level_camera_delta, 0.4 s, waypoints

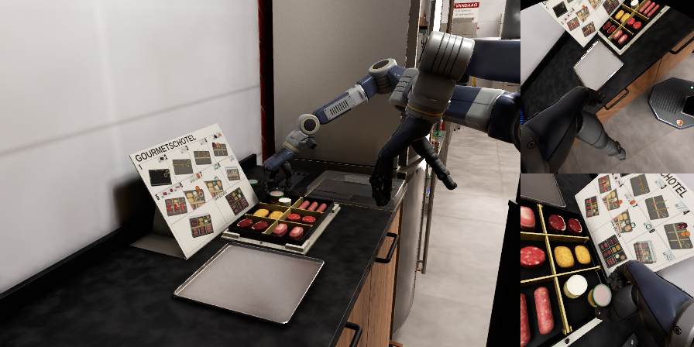R 41 491 1318, 0 100 0, -96 0 -27, 33, tips 15 14 124, 15 81 126, 6 44 72, -10 40 62, -21 39 56. L 273 277 723, 32 93 -20, 79 -37 -48, 96, tips 15 12 123, 21 -106 124, 4 -106 125, -13 -107 122, -28 -104 102. Base. Camera 549, -1 31 95, 100 3 0

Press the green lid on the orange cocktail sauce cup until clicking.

R474495492500500500501t500501500i500500500m500500501r500500503l501500504 L500500500501499500500 B500500500
